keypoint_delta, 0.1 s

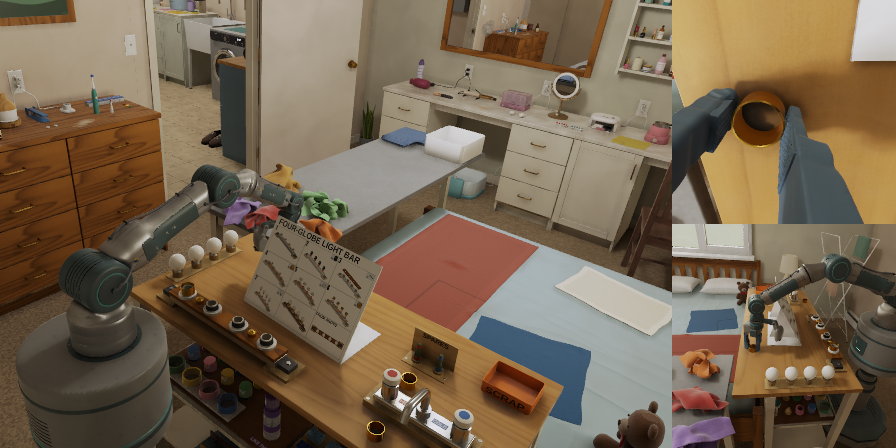R -101 1046 1669, 0 100 0, -85 0 -52, 42. Base. Camera 1863, 3 46 89, 100 -7 0

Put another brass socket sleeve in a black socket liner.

R500500500495500497505500503 B500500500
